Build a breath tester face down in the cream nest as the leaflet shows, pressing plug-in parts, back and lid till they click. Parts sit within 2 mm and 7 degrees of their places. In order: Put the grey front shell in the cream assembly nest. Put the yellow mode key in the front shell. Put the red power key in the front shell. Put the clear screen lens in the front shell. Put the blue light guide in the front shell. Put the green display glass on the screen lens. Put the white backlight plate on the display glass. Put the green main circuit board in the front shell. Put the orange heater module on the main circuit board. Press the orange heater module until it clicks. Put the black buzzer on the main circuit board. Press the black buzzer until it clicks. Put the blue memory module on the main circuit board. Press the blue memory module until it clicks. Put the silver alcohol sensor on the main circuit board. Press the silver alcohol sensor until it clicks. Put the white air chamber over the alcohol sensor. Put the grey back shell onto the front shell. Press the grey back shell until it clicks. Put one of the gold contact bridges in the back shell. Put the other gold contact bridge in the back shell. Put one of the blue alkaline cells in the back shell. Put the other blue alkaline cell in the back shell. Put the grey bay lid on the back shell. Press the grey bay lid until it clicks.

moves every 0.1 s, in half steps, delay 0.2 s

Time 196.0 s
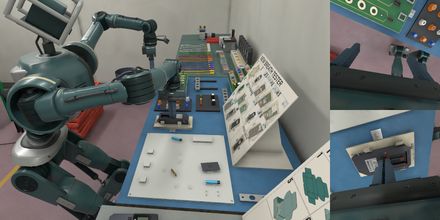C529 R499637476498600500401498511008e477571405 L477612556499600500507500400110e410553591

R500490500
R499486496
R499486493
R500490494
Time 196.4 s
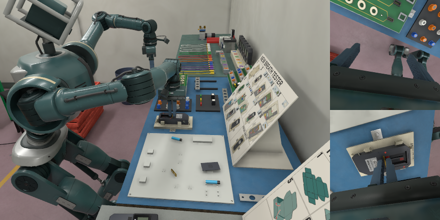C529 R499636476498600500401498511008e477570405 L477612556499600500507500400110e410553591

hold
R500500500
hold
R500500497501500501505
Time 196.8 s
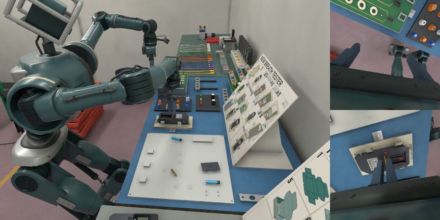C529 R499634475498600500401498511008e477569404 L477612556499600500507500400110e410553591

R499496484500496500500
R499490467500490500500
R500490446500486500500
R503492426500482500500
R502494408500478500500
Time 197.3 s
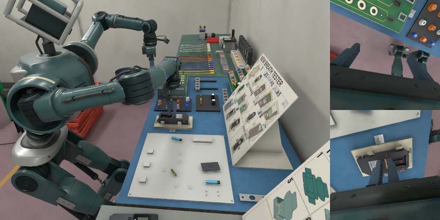C529 R499633471498600500400498507013e476569400 L477612556499600500507500400110e410553591

R502496394501476499500e472494407
R502498385501476499500
R500500384499476499500
R500502384497476500500
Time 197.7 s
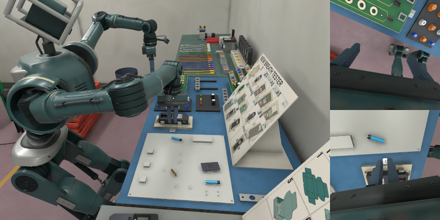C529 R499631452498600500400498491013e472568382 L477612556499600500507500400110e410553591

R500504384500476500500
R500506384500476500500
R500508390500478500500
R502510402499478499500e446512443
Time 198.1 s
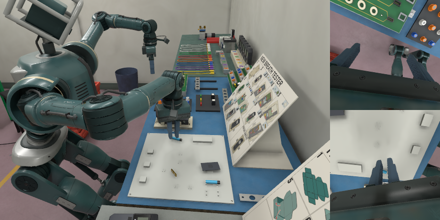C529 R500631426499600500404499473013e461570361 L477612556499600500507500400110e410553591

R502512414499480499500e453510456
R500516429500482500500e463510469
R499520445499486501500
R503520466497490500500
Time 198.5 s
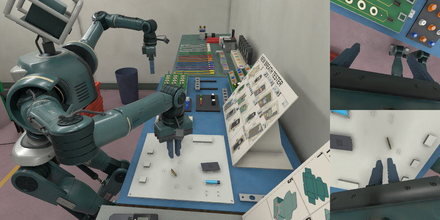C529 R500633404500600500410500457013e449574348 L477612556499600500507500400110e410553591

R503520483
R500514494500498500500
hold
hold
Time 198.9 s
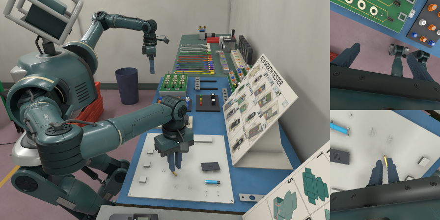C529 R500638395500600500413500450013e445576344 L477612556499600500507500400110e410553591

hold
R497510508
R493520516
R494520511
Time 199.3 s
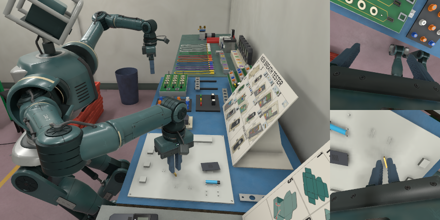C529 R500639395500600500413500450013e445576344 L477612556499600500507500400110e410553591

R499514504
R500508500
R500506500
hold
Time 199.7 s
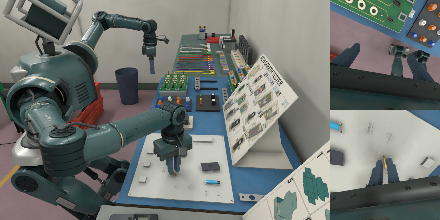C529 R499643397500600500413500450013e446577345 L477612556499600500507500400110e410553591

hold
hold
R500500500500500500488
hold
hold
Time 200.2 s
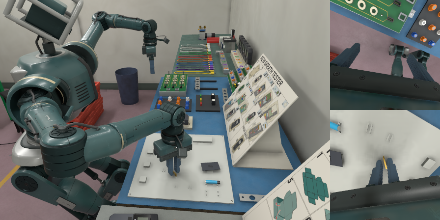C529 R499643397500600500413500450013e446578345 L477612556499600500507500400110e410553591

hold
hold
hold
R499482501
R499464507500502500500
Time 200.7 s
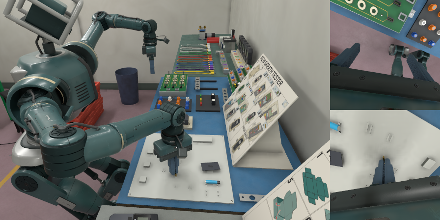C529 R499643397500600500413500450002e446578345 L477612556499600500507500400110e410553591

R496458533500508500500
R493460561500516500500
R488468588500522500500e541474538
R484476606500524500500e552472552
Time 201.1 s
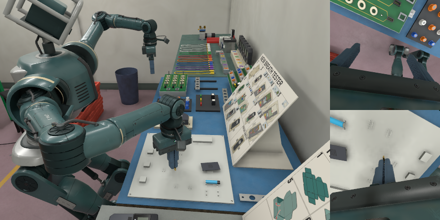C529 R499637401500600500412500452002e447576346 L477612556499600500507500400110e410553591

R483484616500526500500e558476564
R483490619501526499500e558482572
R483494619501524499500e555482581
R483496619501524499500e552484589
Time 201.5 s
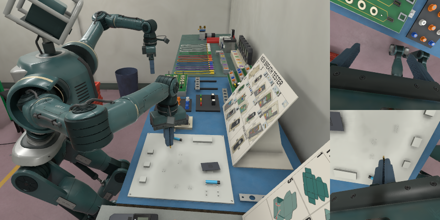C529 R495631423500600499405500469002e458570357 L477612556499600500507500400110e410553591

R484498617501526499500e546486595
R484500615501526501500e539490596
R484502606501524501500
R484504598501522499500
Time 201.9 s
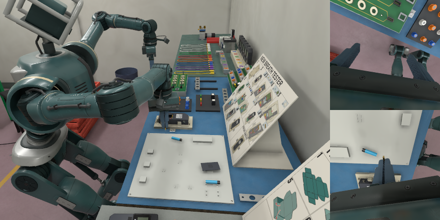C529 R491631449501600499401501487002e470566377 L477612556499600500507500400110e410553591

R488506582501518499500
R493506566501516499500
R494512545501514499500
R496516527501508499500
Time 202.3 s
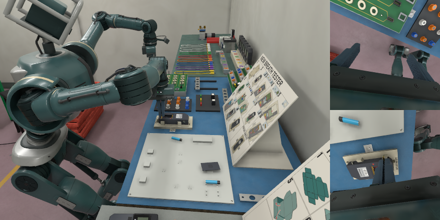C529 R488631470500600499400500504002e475566396 L477612556499600500507500400110e410553591

R499512513500504500500
R500506503
R500504500
hold
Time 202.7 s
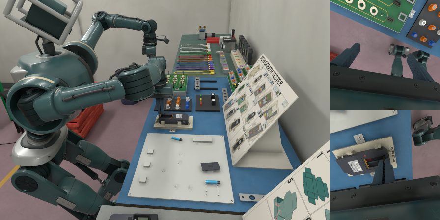C529 R487634477501600500401501511002e476567403 L477612556499600500507500400110e410553591

hold
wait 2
R500502497
R500508497
R500510500
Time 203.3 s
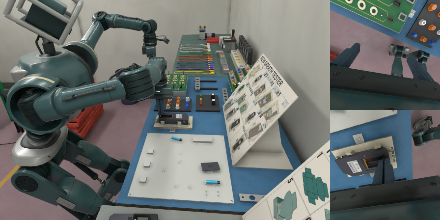C529 R487635478501600500401501512002e476567403 L477612556499600500507500400110e410553591

R500508500
R500506500
R500504500
hold
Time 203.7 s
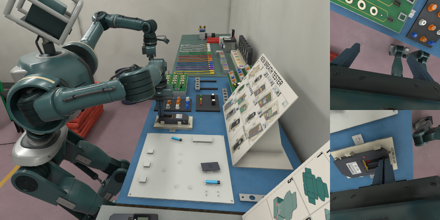C529 R487636477501600500401501511002e476568403 L477612556499600500507500400110e410553591

hold
hold
R500500500500500500510
R500500500500500500507
hold
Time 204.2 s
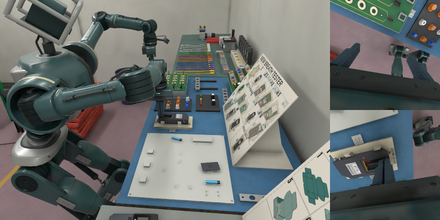C529 R487637477501600500401501512002e476568403 L477612556499600500507500400110e410553591

hold
R500496500
R500492500
R500488497
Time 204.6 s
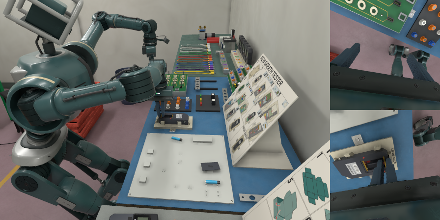C529 R487637477501600500401501511008e476568403 L477612556499600500507500400110e410553591

R500486494
R500488494
hold
hold
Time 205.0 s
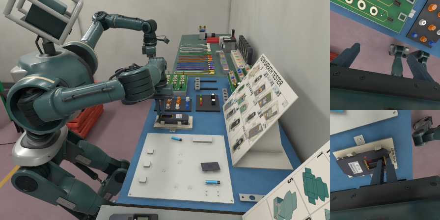C529 R487634476501600500401501512008e476567403 L477612556499600500507500400110e410553591

hold
R506496483500500500540
R516490465500500500540
R526490443500500500540
R533492425500500503537
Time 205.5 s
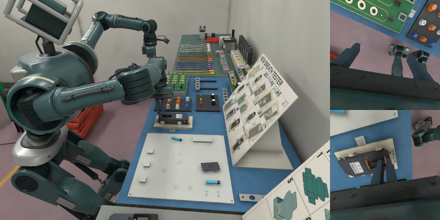C529 R487633475501600500401501512009e476567401 L477612556499600500507500400110e410553591

R541496405e482498422
R547498394
R550496388
R551498387
